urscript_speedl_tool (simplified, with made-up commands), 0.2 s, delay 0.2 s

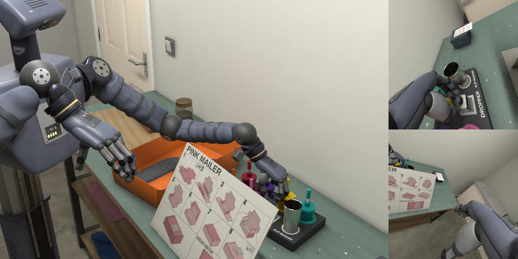R -193 462 758, 0 100 0, 97 0 -22, 96, tips 15 -12 123, 21 106 124, 4 106 125, -13 107 122, -28 104 102. L 230 793 1105, -1 100 -4, -88 1 47, 16, tips 14 -31 124, 25 -62 126, 6 -63 125, -10 -43 56, -22 -42 51. Base. Camera 1783, -1 44 90, 100 2 0

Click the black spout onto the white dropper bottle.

right: speedl(in_tool([0.000, 0.000, 0.000, 0.00, 0.00, 0.00]), a=5)
right: rq_move(0)
right: set_thumb([0.000, 0.000, 0.000])
right: set_index([0.000, 0.000, 0.000])
right: set_middle([0.000, 0.000, 0.000])
right: set_ring([0.000, 0.000, 0.000])
right: set_little([0.000, 0.000, 0.000])
left: speedl(in_tool([-0.001, -0.001, 0.036, 0.00, 0.00, 0.00]), a=5)
left: rq_move(251)
left: set_thumb([0.004, -0.023, -0.019])
left: set_index([-0.001, 0.010, -0.004])
left: set_middle([0.001, 0.011, -0.009])
left: set_ring([0.000, 0.000, 0.000])
left: set_little([0.000, 0.000, 0.000])
set_base([0.000, 0.000, 0.00])
